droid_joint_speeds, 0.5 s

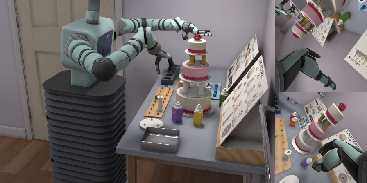R joints 73 63 -45 126 99 -93 70, 447 -109 254, 0 -1 -100, 81 58 0, 36, tips 13 15 104, 18 64 105, 4 65 105. L joints 24 81 -9 114 52 -18 -47, 583 349 339, 97 24 -5, -24 97 1, 60, tips 13 10 103, 13 -87 104, 6 -37 62. Torso joints 243. Base. Camera 838 -1638 813, -30 87 -39, 95 32 0

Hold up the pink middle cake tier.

[0.00, 0.00, 0.00, 0.00, 0.00, 0.00, 0.00, 0.54, 0.000, 0.000, 0.000, 0.000, 0.000, 0.000, 0.000, 0.000, 0.000, 0.10, 0.09, -0.26, -0.26, -1.72, 1.52, -0.85, 0.26, 0.000, 0.000, 0.000, 0.000, 0.000, 0.000, 0.000, 0.000, 0.000, 0.000, 0.000, 0.000, 0.000]
